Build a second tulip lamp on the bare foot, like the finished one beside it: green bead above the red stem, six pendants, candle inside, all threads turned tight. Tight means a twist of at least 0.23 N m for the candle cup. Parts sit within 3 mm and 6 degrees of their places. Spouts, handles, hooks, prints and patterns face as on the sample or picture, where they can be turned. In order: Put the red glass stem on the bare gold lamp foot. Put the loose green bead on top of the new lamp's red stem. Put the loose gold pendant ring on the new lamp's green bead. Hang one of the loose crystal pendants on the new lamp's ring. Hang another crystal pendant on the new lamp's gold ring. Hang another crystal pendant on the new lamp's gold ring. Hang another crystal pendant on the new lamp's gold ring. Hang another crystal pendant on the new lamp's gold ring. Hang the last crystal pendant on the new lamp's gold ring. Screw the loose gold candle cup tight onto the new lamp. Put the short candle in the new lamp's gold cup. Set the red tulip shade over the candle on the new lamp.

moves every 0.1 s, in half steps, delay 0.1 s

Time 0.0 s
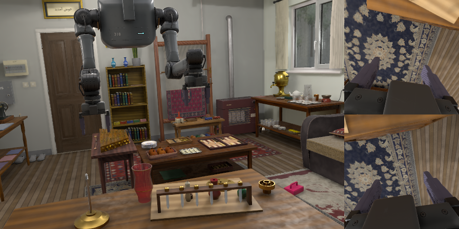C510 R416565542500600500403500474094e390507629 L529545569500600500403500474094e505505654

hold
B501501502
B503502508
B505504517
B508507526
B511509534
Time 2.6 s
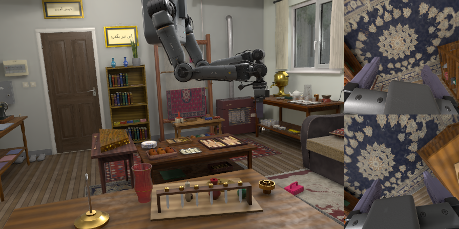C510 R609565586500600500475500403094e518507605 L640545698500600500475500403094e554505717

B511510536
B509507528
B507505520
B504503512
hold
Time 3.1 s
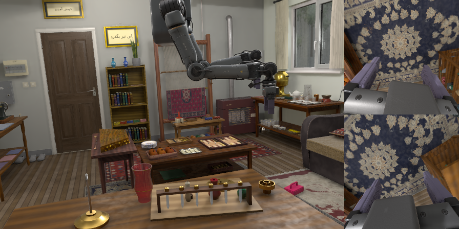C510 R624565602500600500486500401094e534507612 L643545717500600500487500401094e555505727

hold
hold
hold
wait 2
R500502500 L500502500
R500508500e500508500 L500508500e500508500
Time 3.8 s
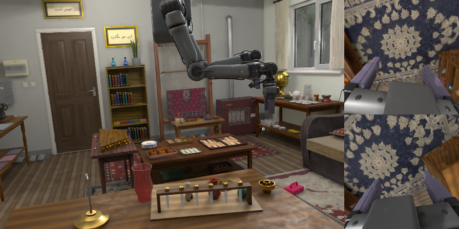C510 R624565602500600500487500401094e534507612 L643545717500600500487500401094e555505728

R500518500e500520500 L500518500e500520500
R500530500e500532500 L500530500e500532500
R500540500e500538500 L500540500e500540500
R500550500e500542500 L500550500e500542502
R500552500e500542500 L500552500e498542502
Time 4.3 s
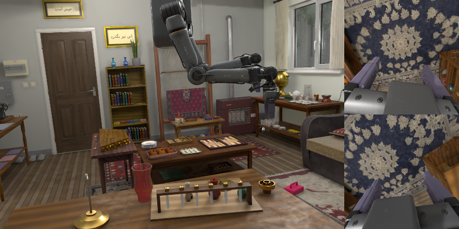C510 R624572602500600500487500401094e534514612 L643551717500600500487500401094e555511728

R500546500e500542500 L500546500e498542500
R500540500e500542500 L500540500e500542500
R500538500e500540500 L500538500e500540500
R500540500e500540500 L500540500e500540500
R500542500e500540500 L500542500e500540500
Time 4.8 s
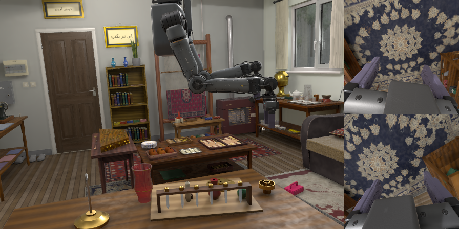C510 R624585602500600500487500401094e534525612 L643564717500600500487500401094e555523728

R500538500e500540500 L500538500e500540500
R500536500e500540500 L500538500e500540500
R500540500e500540500 L500540500e500540500
R500542500e500540500 L500540500e500540500
R500540500e500540500 L500538500e500540500
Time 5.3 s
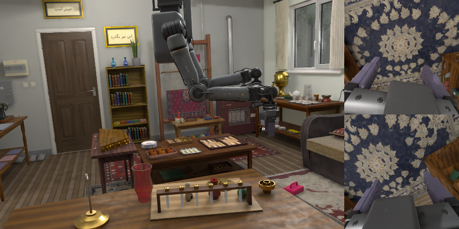C510 R624596602500600500487500401094e534536612 L643575717500600500487500401094e555534729

R500538500e500540500 L500538500e500540500
R500538500e500540500 L500538500e500540500
R500536500e500540500 L500536500e500540498
R500528500e500540500 L500528500e503540496
R500516500e500526500 L500516498e501526496
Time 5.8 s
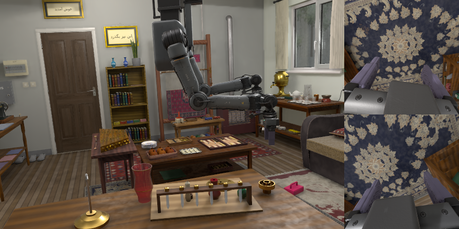C510 R624607602500600500487500401094e534547613 L642586717500600500487500401094e555545728

hold
hold
hold
hold
R500500500
R500496500
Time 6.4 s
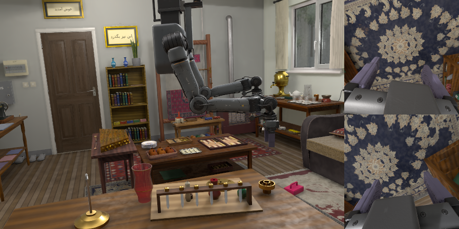C510 R624609602500600500487500401094e534551613 L643588717500600500487500401094e555548728

R500486498500502500500
R500480488500508500500
R502476462500518500500
R500476435500530500495
R496478412500540500500
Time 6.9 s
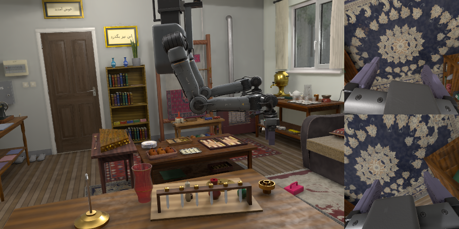C510 R624605599500600500480500402094e535550611 L642588717500600500487500401094e555548728

R490482399500546500489
R484484396500548500500
R478484395500550500482
R474486395500550500500
R467488398498548502494
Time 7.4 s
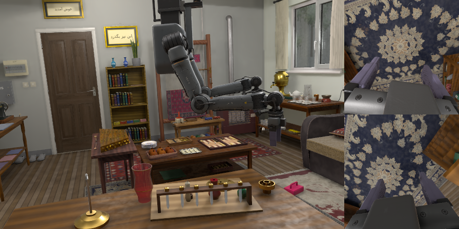C510 R621599572500600501441501420076e537549604 L643588717500600500487500401094e555548728

R463490401498548502500
R457490400498546500494
R452490403496538497500
R448492405492528497494
R444494406487518494500
